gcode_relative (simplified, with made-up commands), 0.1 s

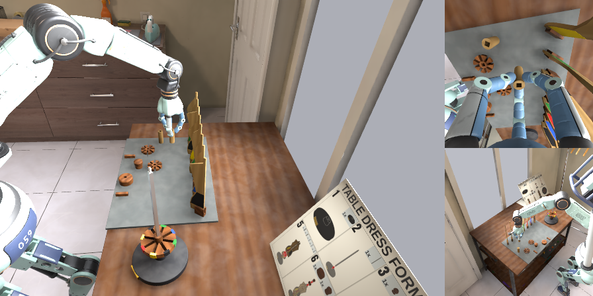R 436 385 110, 0 0 -100, 84 -55 0, 15, tips 0 -15 147, 13 7 146, -15 9 147. Base. Camera 554 -508 717, 8 79 -61, 100 -4 7

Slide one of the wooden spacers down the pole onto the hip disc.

G91 G1 X-6.6 Y-15.8 Z15.5 A0.0 B-0.1 C-1.5 S0.1
